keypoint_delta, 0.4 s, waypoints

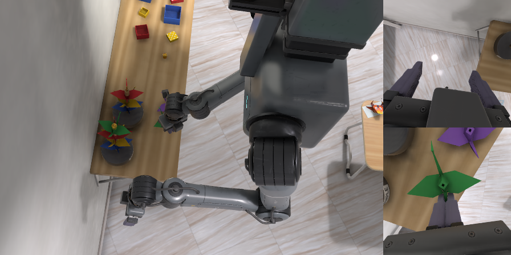R 80 1612 711, -3 100 3, 85 1 53, 5. L -49 1455 367, -20 98 2, 8 0 100, 94. Base. Camera 2484, 9 91 41, 100 -10 0

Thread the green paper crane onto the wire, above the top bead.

R454395506497500515513500490 L500500500 B500500500
